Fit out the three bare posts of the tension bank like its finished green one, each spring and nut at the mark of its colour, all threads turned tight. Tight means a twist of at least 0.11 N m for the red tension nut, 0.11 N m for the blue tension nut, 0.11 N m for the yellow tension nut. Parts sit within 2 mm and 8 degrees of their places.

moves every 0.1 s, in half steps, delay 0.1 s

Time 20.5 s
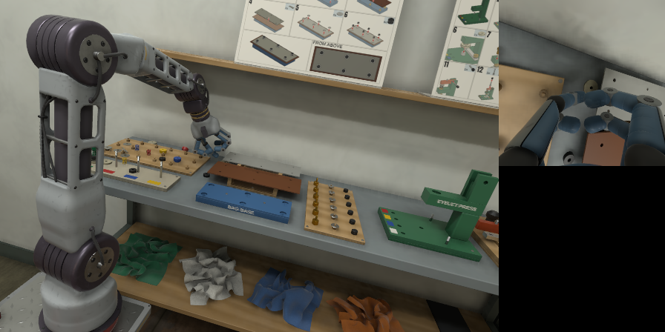C521 R484589493538587530591459503000t500500647i518511608m482511608r482489608e424513390

R513510504493486515500
R521512507491478520500
R525512506491476522500
R529510507491476522500
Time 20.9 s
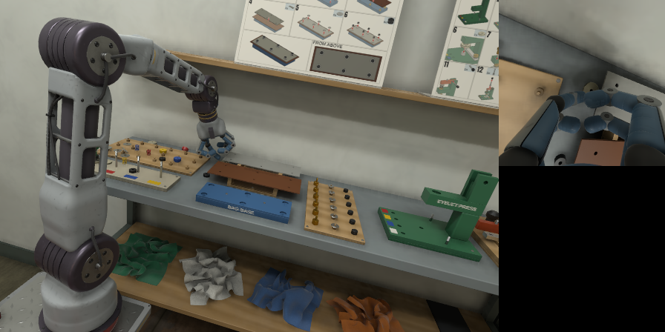C521 R487591494524593528594471517000t500500647i518511608m482511608r482489608e428514396

R529506507492480518500
R525502506494488511500
R519504506
R511506504
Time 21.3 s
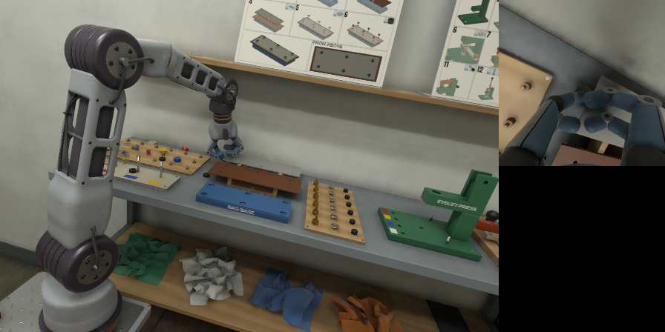C521 R492592495513596526594480527000t500500647i518511608m482511608r482489608e432515401

R504508501
R501508498
R500510500
R500510500
